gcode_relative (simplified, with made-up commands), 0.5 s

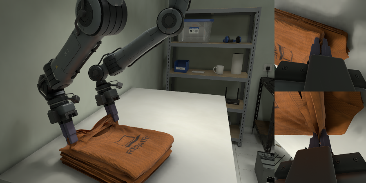R 310 -91 97, -40 5 -92, 91 -11 -40, 8. L 336 136 97, -40 5 -91, 91 -9 -41, 7. Base. Camera -181 644 459, 44 -86 -26, -89 -46 1

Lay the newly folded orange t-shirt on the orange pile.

T1 G91 G1 X3.3 Y0.1 Z-5.6 A0.0 B-0.9 C0.0 S19.6
T2 G91 G1 X3.5 Y-0.4 Z-6.2 A0.1 B-0.5 C0.0 S20.2
